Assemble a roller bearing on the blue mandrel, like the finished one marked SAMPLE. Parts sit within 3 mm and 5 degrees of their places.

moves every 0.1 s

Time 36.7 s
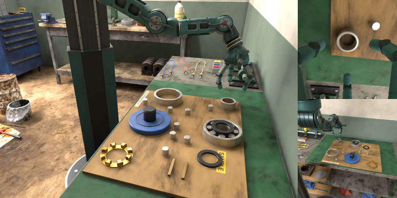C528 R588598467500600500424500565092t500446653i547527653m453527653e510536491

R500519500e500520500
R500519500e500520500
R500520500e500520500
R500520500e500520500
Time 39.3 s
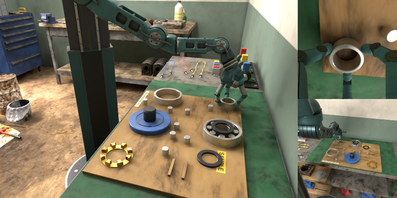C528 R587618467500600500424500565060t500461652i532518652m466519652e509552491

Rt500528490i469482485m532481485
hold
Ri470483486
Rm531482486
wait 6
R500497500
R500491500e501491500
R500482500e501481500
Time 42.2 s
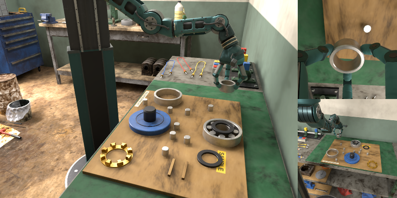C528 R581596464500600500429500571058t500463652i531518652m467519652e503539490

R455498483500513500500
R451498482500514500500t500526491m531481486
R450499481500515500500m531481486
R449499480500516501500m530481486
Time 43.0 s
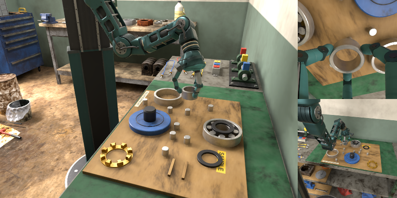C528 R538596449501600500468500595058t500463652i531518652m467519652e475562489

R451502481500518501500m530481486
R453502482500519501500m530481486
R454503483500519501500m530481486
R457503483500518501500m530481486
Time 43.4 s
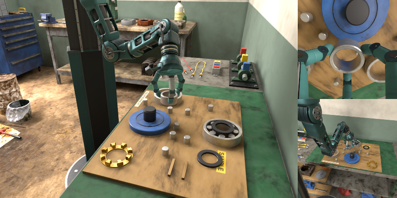C528 R517597441500600500496500600058t500463652i531518652m467519652e464566489

R462502485500516501500m530481486
R468502488499514501500m530481485
R477501492499510500500m530481485
R485501495500507500500m530481486
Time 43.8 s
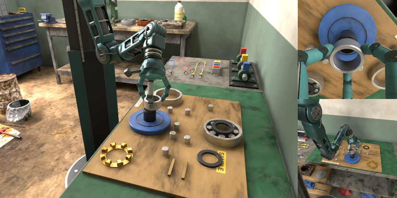C528 R503599436500600500516500599058t500463652i531518652m467519652e457568489

R493499497m530481486
Rm530480486
R500499500m530480486
Rm530480485
Rm530480485
Rm530480486
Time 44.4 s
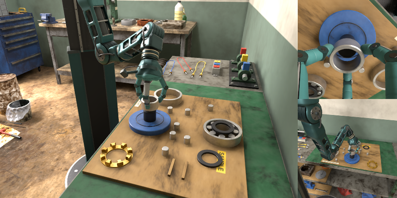C528 R501599435500600500519500598058t500463652i531518652m467519652e457568489

R500501501m530480486
R499505501m530480486
R499508501m530480485
R499511500i470484486m530480485
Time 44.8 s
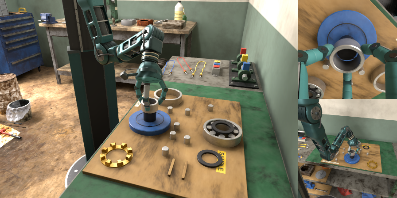C528 R501602435500600500519500598058t500463652i531518652m467519652e456568490

R500514500m530480485
R500515500m530480486
R500514500m530480486
R499514500m530480485
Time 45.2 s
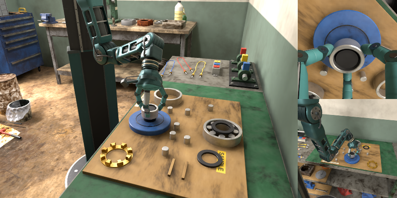C528 R501609435500600500519500598058t500463652i531518652m467519652e454569491

R499512501m530480485
R500508501m530480485
R500503500i470484486m530480485
R500500500i470484486m530480485
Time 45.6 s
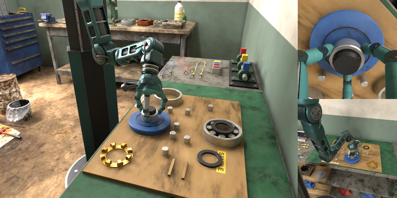C528 R501612435500600500519500598058t500463652i531518652m467519652e453569492

R500499500i470484486m530480485
Ri470484486m530480485
Ri470484486m530480485
Rt500481500i513508501m487508501
Rt500479501i514508502m486508502
Rt500479500i514508501m486508501
R500501500t500479498i514508500m486508500
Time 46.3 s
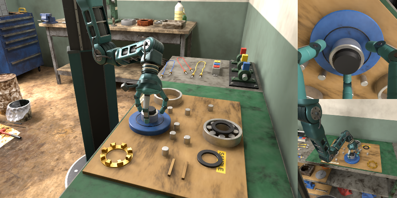C528 R501612435500600500519500598087t500444653i543525654m456526654e453569492

R500501500t500487500i510506499m492505499
Rt500492500i505503499m496502499
Rt500496501m500500499
Rt500496501
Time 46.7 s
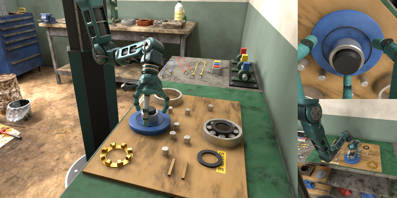C528 R501612435500600500519500598108t500430653i550529653m449529653e453569492

Rt500496501
Rt500495500
Rt500494500
Rt500493499
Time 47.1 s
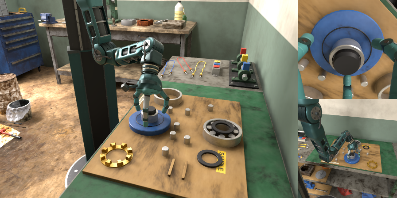C528 R501612435500600500519500598112t500423653i550529652m450529652e453569492

Rt500494499
R499496499t500496499
R497489496500501500500
R494481490500502500500
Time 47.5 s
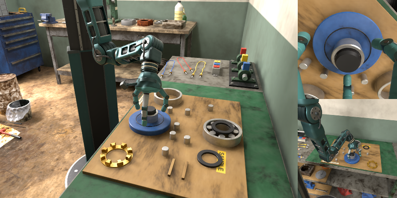C528 R500609434500600500520500598115t500418652i550529652m450529652e454569491

R491476483500504501500
R486480475500505501500t500501500
R482491468500506500500
R478502462500507500500
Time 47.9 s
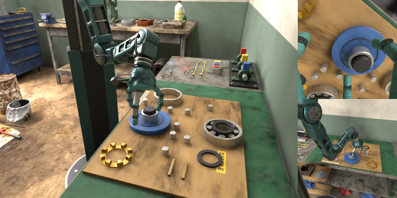C528 R494603422500600500528500596115t500419652i550529652m450529652e456568485

R475508458500508500500
R474511456500507500500
R475513455499506500500
R477514458499506500500
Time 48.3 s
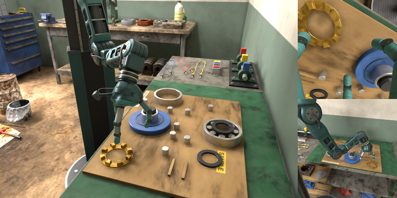C528 R483608403500600500538499593115t500419652i550529652m450529652e455565476

R479513463499505500500
R483510471499503500500
R489507481499502500500
R494505489
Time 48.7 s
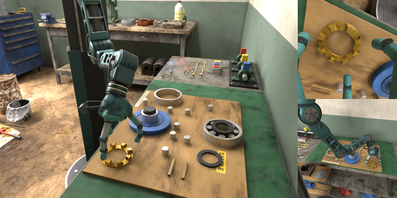C528 R476612392500600500542500591115t500419652i550529652m450529652e455562468

hold
R499500499
hold
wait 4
R501501501
